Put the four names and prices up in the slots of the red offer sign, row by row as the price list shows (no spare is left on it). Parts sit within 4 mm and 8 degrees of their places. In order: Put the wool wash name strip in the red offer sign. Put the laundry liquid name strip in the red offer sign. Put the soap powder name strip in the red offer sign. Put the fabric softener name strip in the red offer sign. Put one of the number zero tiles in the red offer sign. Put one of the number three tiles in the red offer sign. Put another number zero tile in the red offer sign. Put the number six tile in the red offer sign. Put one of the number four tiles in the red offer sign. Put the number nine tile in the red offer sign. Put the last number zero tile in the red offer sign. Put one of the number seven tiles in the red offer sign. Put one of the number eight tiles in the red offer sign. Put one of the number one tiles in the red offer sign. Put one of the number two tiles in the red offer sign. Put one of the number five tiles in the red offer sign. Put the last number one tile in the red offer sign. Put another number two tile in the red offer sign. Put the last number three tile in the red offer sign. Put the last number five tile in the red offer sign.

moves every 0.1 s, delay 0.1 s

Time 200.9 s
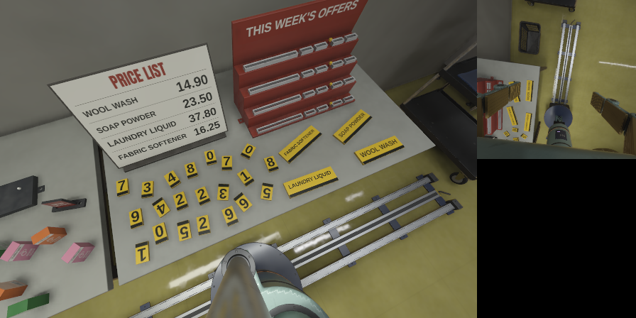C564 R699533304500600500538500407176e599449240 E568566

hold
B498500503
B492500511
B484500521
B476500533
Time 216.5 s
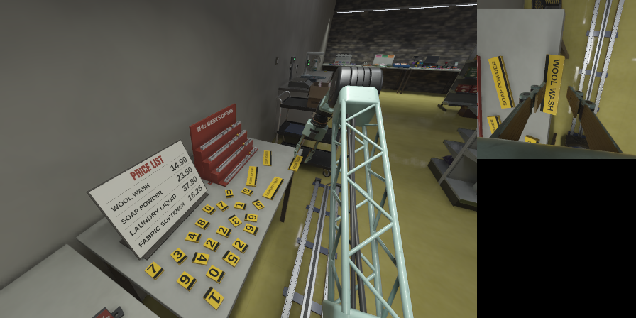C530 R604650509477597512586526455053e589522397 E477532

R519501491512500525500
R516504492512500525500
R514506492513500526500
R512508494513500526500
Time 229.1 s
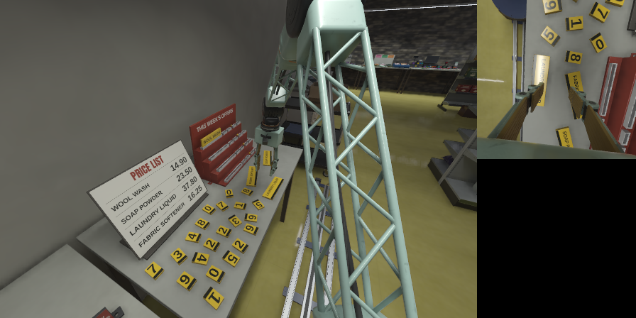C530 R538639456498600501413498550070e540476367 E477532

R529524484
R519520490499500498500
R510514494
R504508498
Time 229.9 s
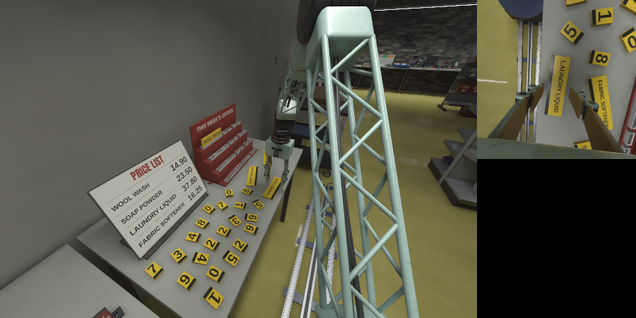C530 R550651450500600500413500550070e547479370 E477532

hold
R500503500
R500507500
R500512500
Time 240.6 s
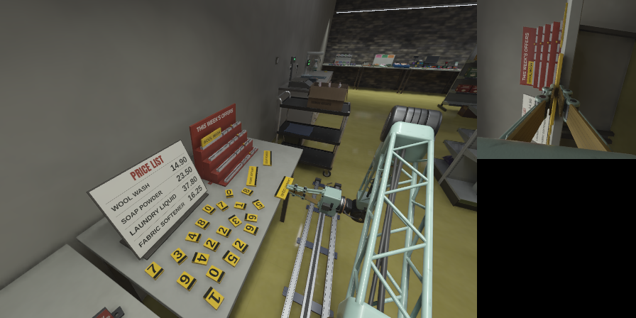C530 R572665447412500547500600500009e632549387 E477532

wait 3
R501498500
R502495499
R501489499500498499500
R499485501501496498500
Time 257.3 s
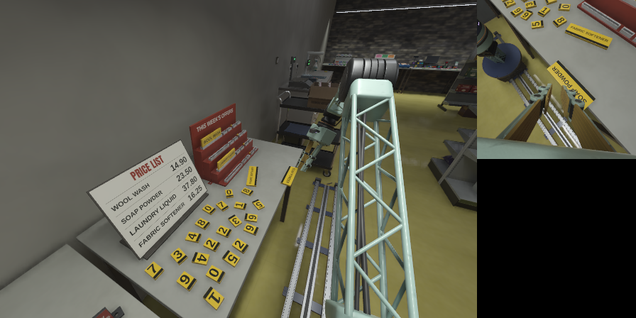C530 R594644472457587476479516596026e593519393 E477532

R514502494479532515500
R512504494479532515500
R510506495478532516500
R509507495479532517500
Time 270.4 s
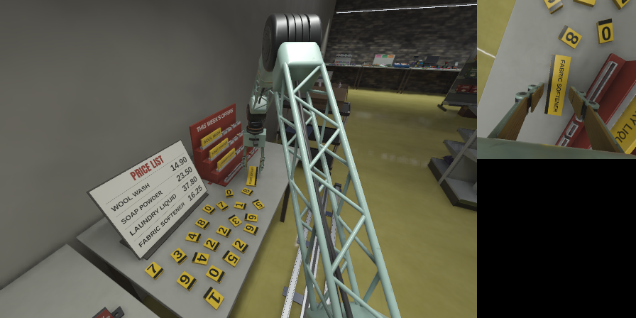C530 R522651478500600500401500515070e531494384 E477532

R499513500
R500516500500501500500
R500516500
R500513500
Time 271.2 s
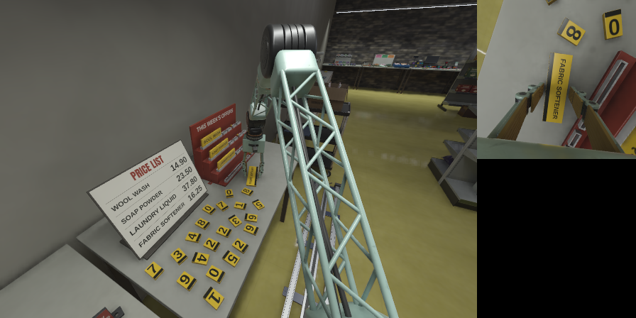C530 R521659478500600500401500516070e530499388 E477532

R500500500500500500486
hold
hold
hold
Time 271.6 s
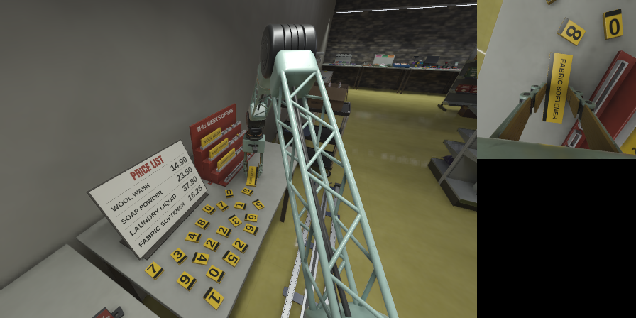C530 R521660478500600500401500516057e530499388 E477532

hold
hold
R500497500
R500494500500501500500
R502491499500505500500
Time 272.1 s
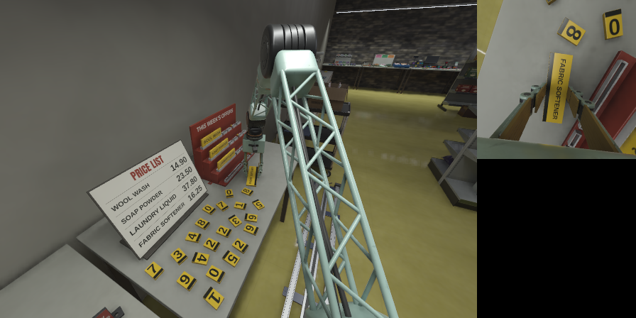C530 R521659478500600500401500516057e530499388 E477532

R505489499500509500500
R510487499500517500500
R514486499500524500500
R517489499500531500500
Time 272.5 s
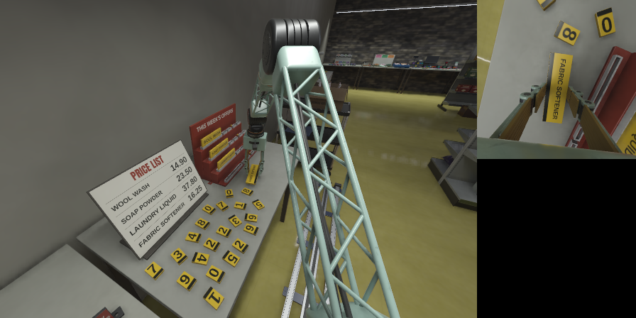C530 R524655477500600500404500529057e531496386 E477532

R519492498500536500500
R521495498500539500500
R522496498499540500500
R522496498499540500500
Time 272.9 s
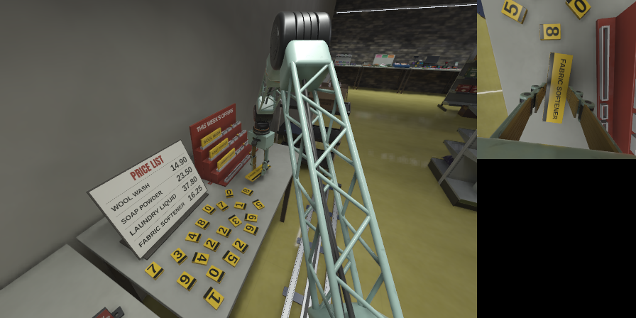C530 R531651477500600501430500571057e536493384 E477532

R522497498500540500500
R522497497500540499500
R522498498500540499500
R521499498500540499500
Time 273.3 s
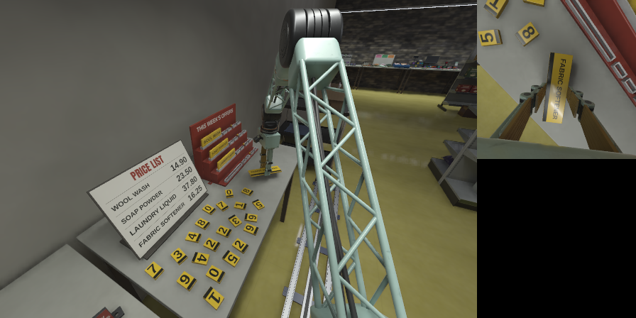C530 R540650476500600500481500598057e541492383 E477532

R522499498500540500500
R522500498500539500500
R522501498499539500500
R522502498499540499500
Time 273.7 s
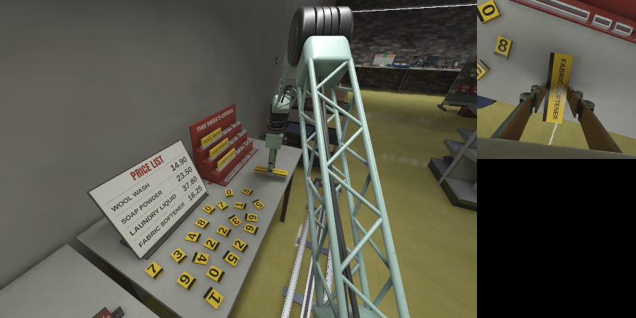C530 R549649475500600500538500592057e547491382 E477532

R522502498500540499500
R521503498500540499500
R522503497500540500500
R521505498500540500500
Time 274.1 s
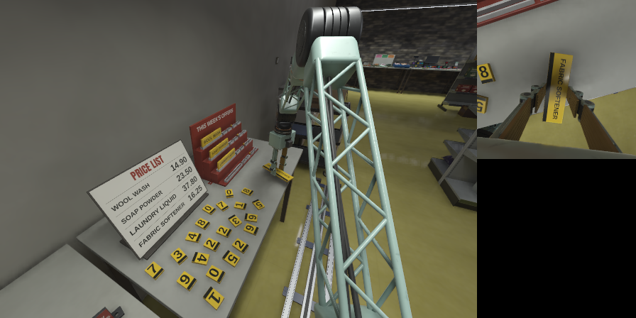C530 R559650474500600500583500556057e552492382 E477532

R522504498500539499500
R522505498500539499500
R521507498500538500500
R519508498500535500500
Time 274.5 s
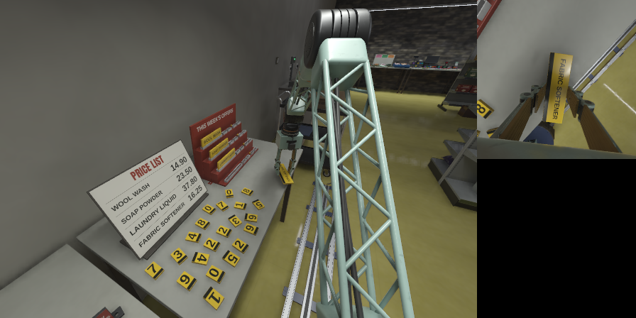C530 R568652473500600500600500502057e557493383 E477532

R516509498500529499500
R511509498500521499500
R507510499500514500500
R504510500500507500500
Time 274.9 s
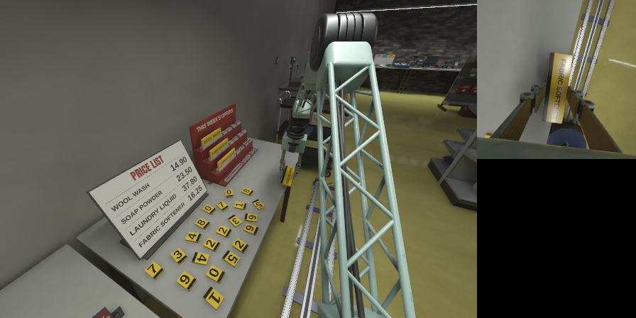C530 R574656472500600500591500460057e561494384 E477532

R502509500
R500505499
R500502500
R500501500
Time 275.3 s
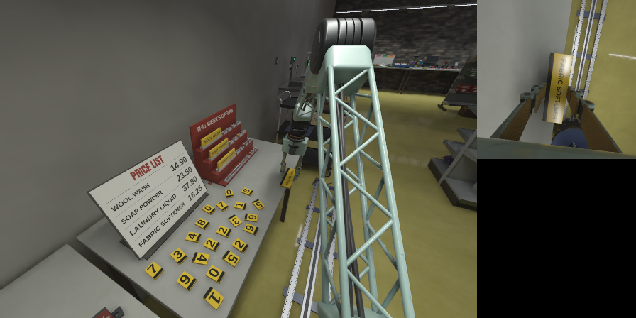C530 R575659472499600500589500454057e562496385 E477532

hold
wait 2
R500500500500500500508
hold
hold
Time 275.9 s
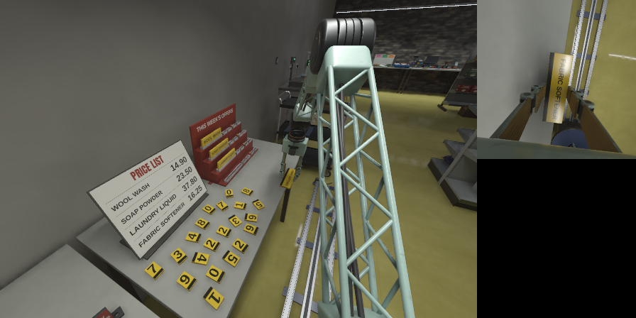C530 R575660472500600500589500454057e562496385 E477532

hold
hold
R500497500
R500494500
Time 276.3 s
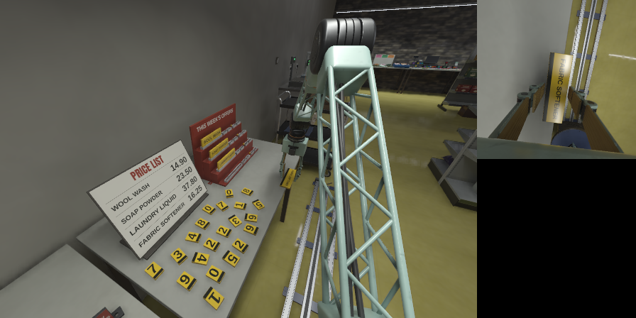C530 R575660472500600500589500454066e562496385 E477532

R502490499500500501500
R504487498501500503500
R508485496503500507500
R511485494505500510461
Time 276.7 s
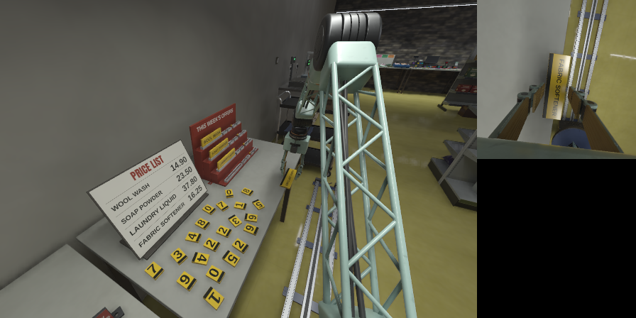C530 R577655471497600501589503454066e563494383 E477532

R515488492507500515500
R518492490509500519500
R521496491511500521500
R520499491511500522500
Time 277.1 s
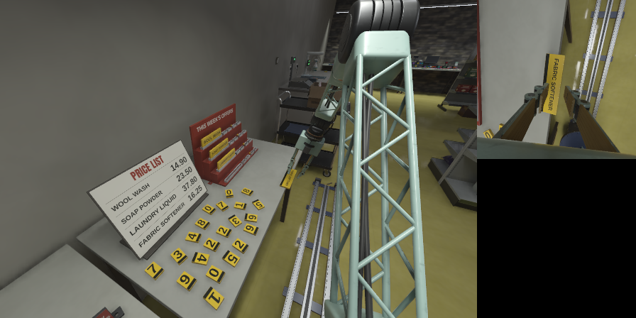C530 R583651468477597512586526456037e575489376 E477532

R519500491511500524500
R518503492512500525500
R516505493513501525500
R513507494513501526500
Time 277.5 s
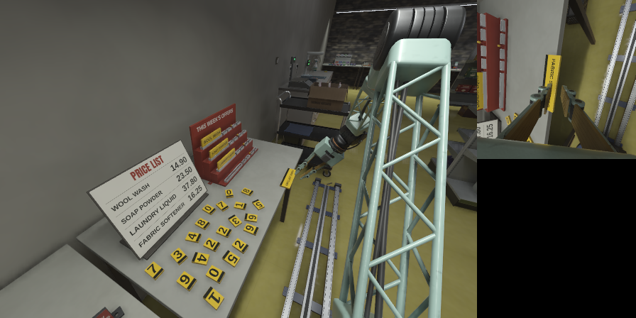C530 R590651464449582526573558463026e595493372 E477532

R512509495513500526500
R510511497513500526500
R506512498513500527500
R504514498514500527500
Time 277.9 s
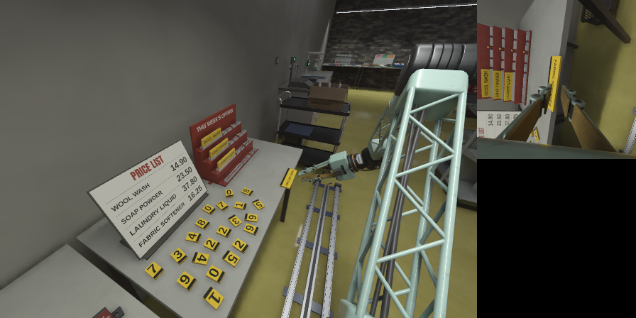C530 R594654462426555538548584475026e617509373 E477532

R502516499513500526500
R500516500513501524500
R496516502511501522500
R493514503510501519500
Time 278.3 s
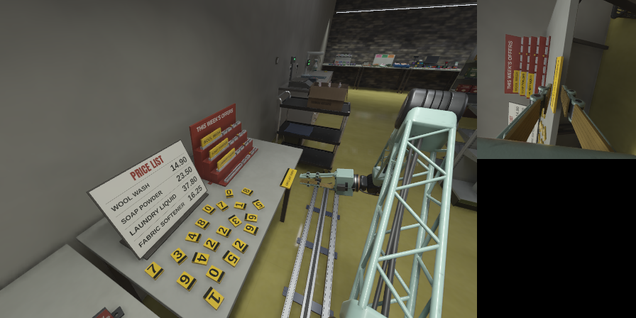C530 R595660462413521545518598491026e633535379 E477532

R492511504507500514500
R493508503505500509500
R494504503503501505500
R495502501501501503500
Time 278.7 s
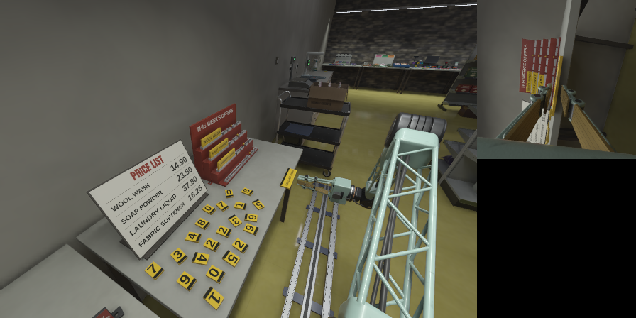C530 R592664464411502545502600499026e637555385 E477532

R497500500
hold
hold
R498501502
R495501503
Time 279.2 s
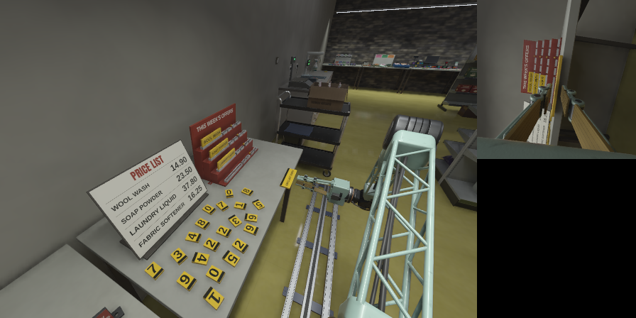C530 R591664464411500546500600500026e637557386 E477532

R490501506
R486500507
R485501508
R487500506
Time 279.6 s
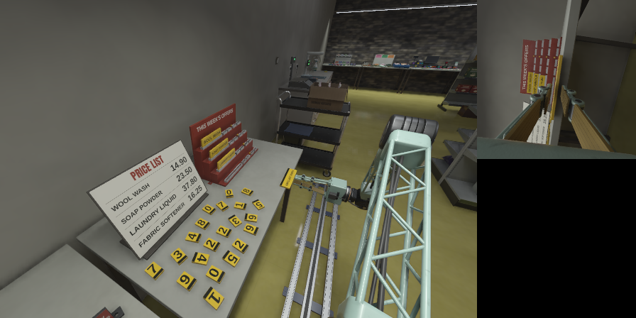C530 R587665466411500546500600500026e634557388 E477532

R491500505
R495500503
hold
R500500500
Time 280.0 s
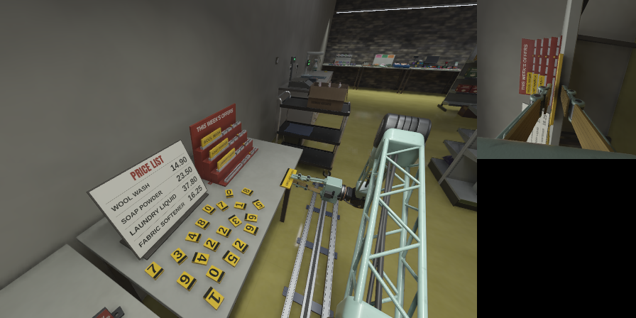C530 R583665468411500546500600500026e631557390 E477532

R500500500500499500482
hold
R500500500
hold
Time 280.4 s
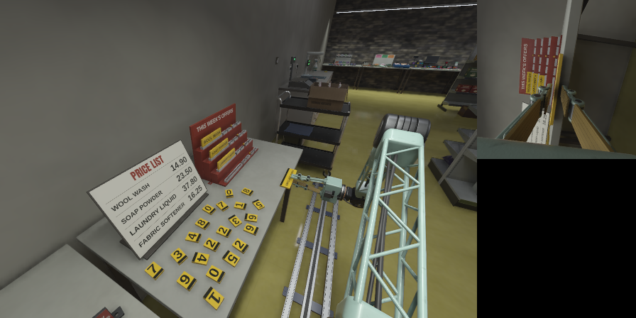C530 R583665468411500545500600500022e631557390 E477532

hold
hold
R500501500500501500497
hold
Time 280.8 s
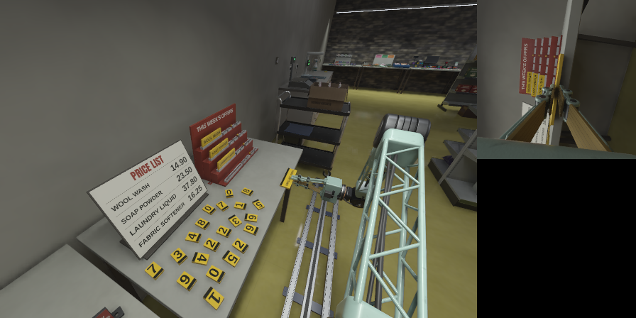C530 R583665468411500545500600500009e631557390 E477532

R500501500500500500500
hold
hold
R501498500
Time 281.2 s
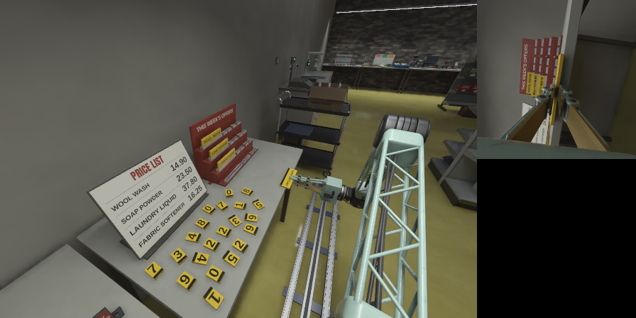C530 R583665468411500546500600500009e631557390 E477532

R501495499
R501488499500498498500
R499483500501496497500
R494477501502492495500
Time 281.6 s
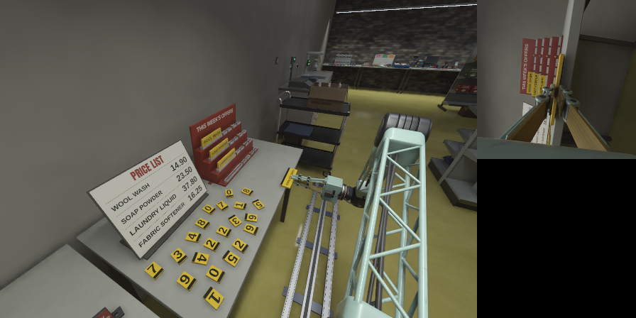C530 R584663468411500545500600500009e631555390 E477532

R487475502503488492500
R479474505505484489500
R473475508508480487500
R469477510510477486500
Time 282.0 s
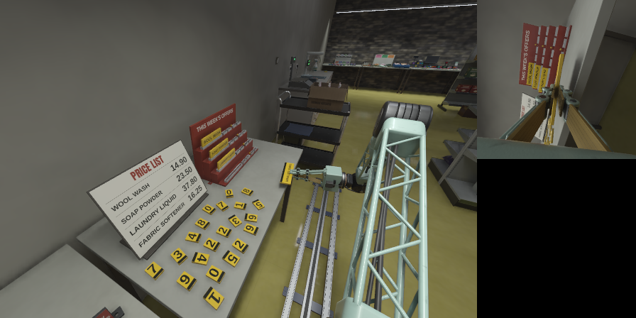C530 R579653469405509531511599505009e625545390 E477532

R468478509511476487500
R467481509512476488500
R467483509513476489500
R467484509515476489500
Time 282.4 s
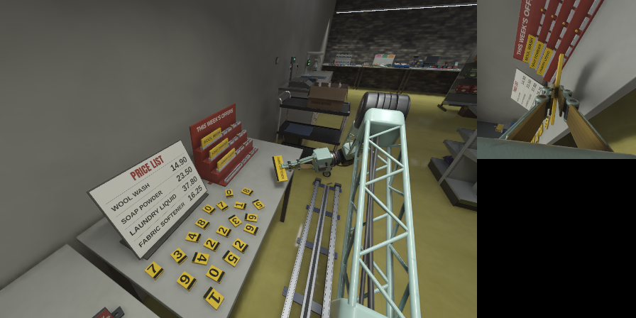C530 R566644473403526500525593526009e610540396 E477532

R467485508515476490500
R466486507516476491500
R466489507517475492500
R466490506517475492500
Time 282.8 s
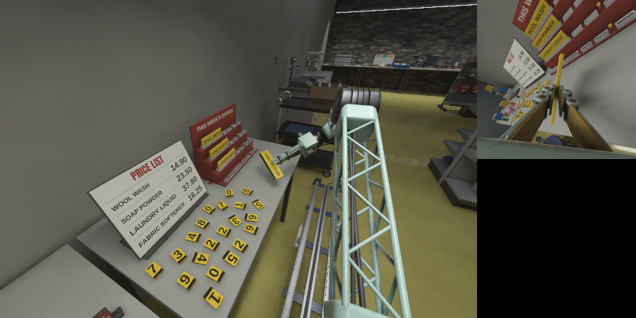C530 R553638476414544474524580555009e592538403 E477532

R466491507517474493500
R465491506518474493500
R465494506519473493500
R465494504520473494500
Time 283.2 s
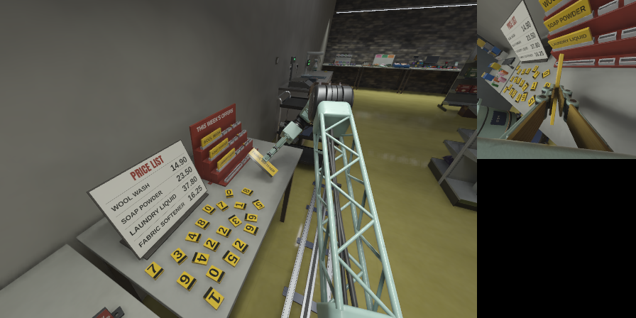C530 R539634479433561458507561579009e573536407 E477532

R465496504520472494500
R464497503521472494500
R463498503521471493500
R464499502522470493500
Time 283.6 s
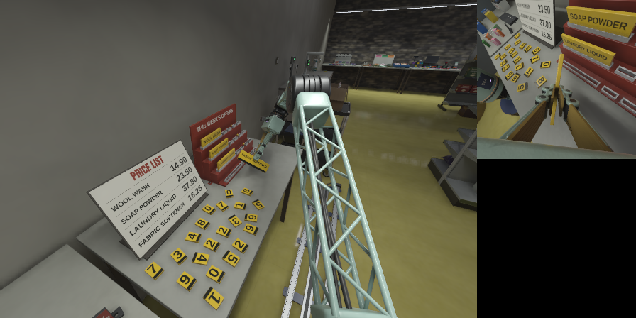C530 R524632481457579456476537590009e553528406 E477532

R463501503523470493500
R463503501523469493500
R463505501524469493500
R465508500523471493500
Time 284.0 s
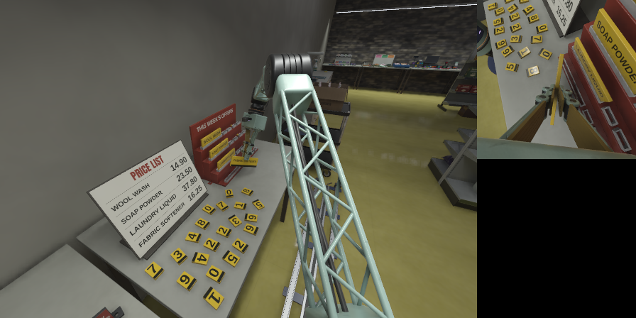C530 R509632482481593469440514579009e533512398 E477532

R469508499521475493500
R475511500517480495500
R482512499513485496500
R491513500508492498500
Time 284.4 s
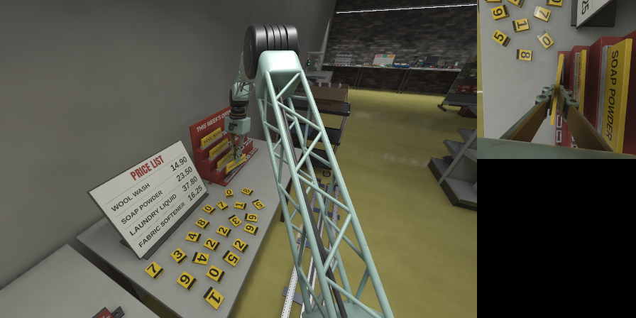C530 R496636482498600492415502553009e518498386 E477532

R495510499504497499500
R500507500501499500500
R500505500
hold
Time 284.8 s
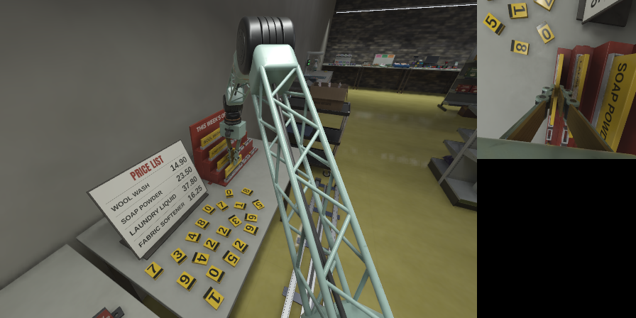C530 R493640482501600500411501546009e515496383 E477532

hold
hold
hold
R500501499501500500500
R500501499501500501500
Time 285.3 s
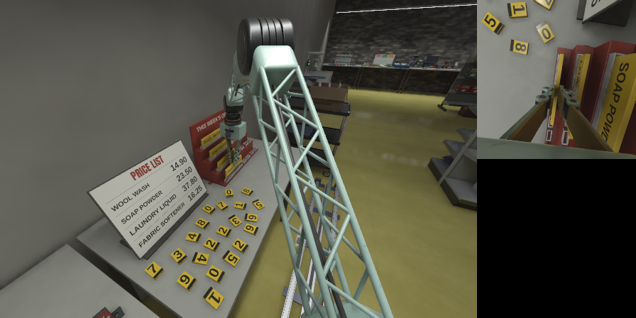C530 R493641482500600499411501546009e515496383 E477532

R500503498501500501500
R500505499502501502500
R499507499
R500508499
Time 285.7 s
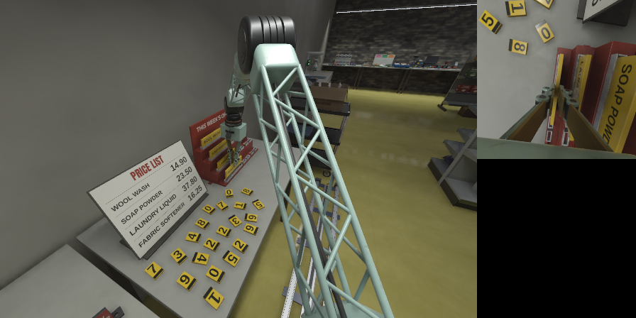C530 R493643481499600501411498546009e516495383 E477532

R500509500
R500509500
R500506500
R500505500
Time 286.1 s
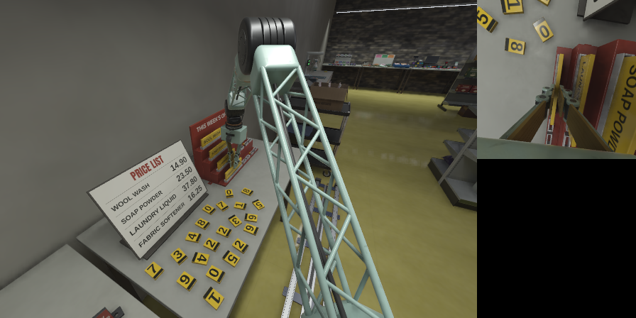C530 R493646481498600502412497547009e516496384 E477532

hold
hold
R500502501500500500506
hold
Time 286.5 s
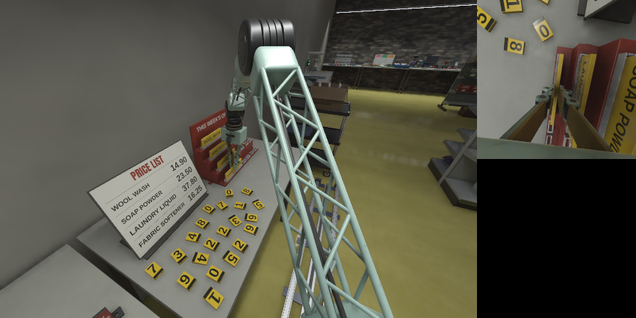C530 R493647481498600502412497547009e516497384 E477532

R500502500
hold
R500499500
R500497500
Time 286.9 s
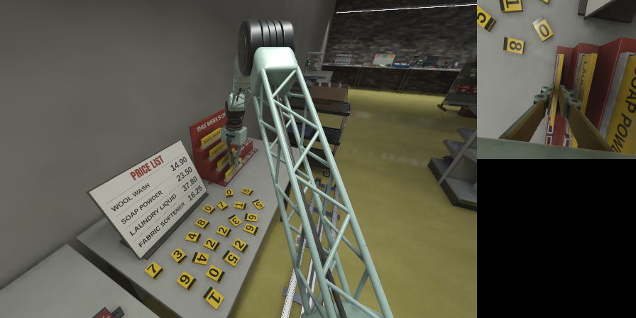C530 R493647481498600502412497547015e516497384 E477532

R500494500
R500488500
R500484499500502499500
R502481494500507498500
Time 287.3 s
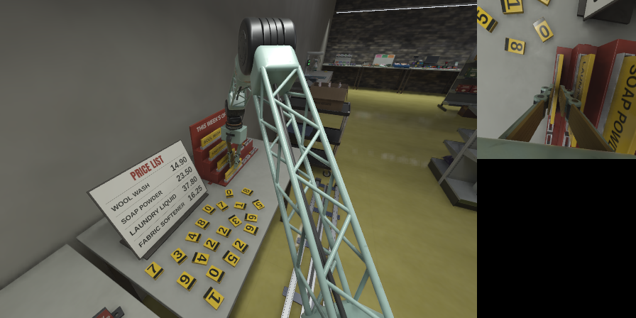C530 R493646481498600502412497547015e516496383 E477532

R503481490500512497500
R504483484499519495500
R504487480498526494500
R504493477498531492500
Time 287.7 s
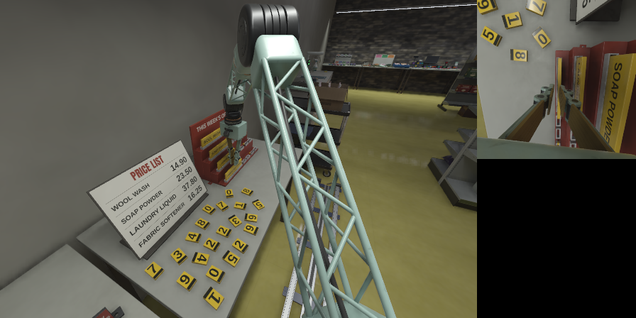C530 R494637477502600502421500561015e515490378 E477532

R504496476498534491500
R502499475497536491500
R502501475497537491500
R500502476497537490500
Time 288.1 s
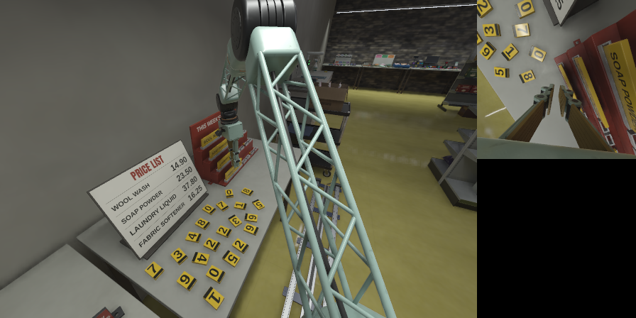C530 R496635468512599497458508590015e512487375 E477532

R498503476496538490533
R497505478496539490500
R496506478497539491500
R494507479497538491500
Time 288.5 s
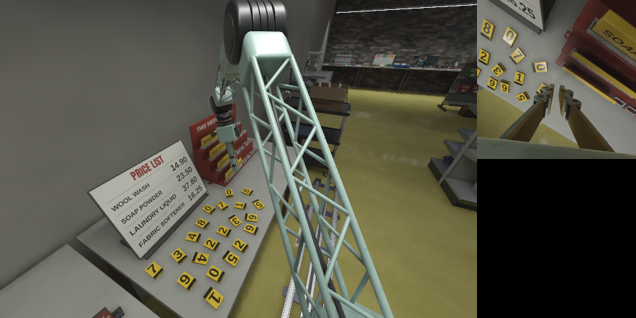C530 R495636458520597485513513598016e507490376 E477532

R493508480497538491500
R491511482497539491500
R490511481497539491500
R489513483497537492500
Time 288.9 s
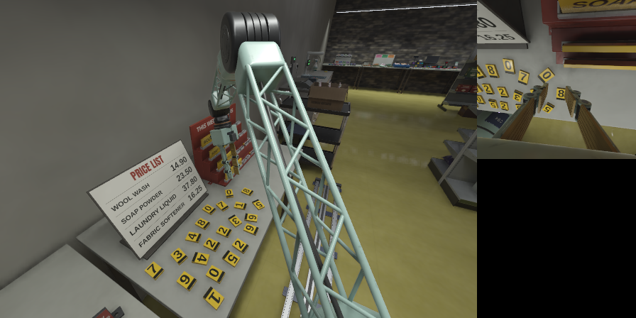C530 R492639450520594471564510576048e505495380 E477532

R489514485497534493500
R490514489497529494500
R492515492498522495500
R494513495499514497500
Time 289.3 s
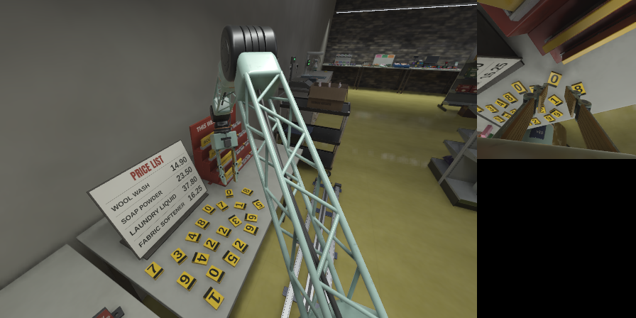C530 R488644443513591460593502536048e505500384 E477532

R497511496499508499500
R499508498
R500505500
R500502500
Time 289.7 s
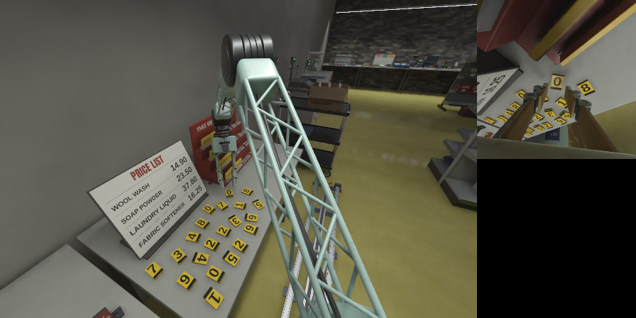C530 R486649442510590457597499522048e505504387 E477532

hold
hold
hold
R500503501501501500500
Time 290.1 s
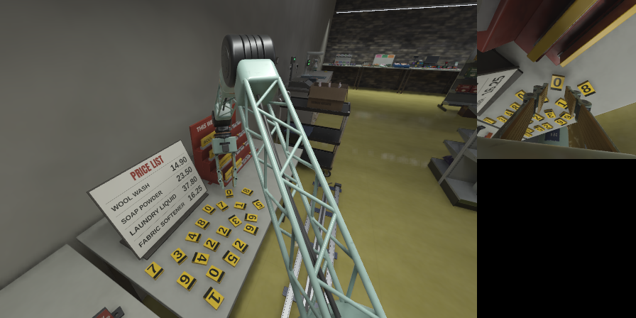C530 R486650442510590457597500523048e505504387 E477532

R500506501
R501511500500501500500
R501515500500502500500
R501516501
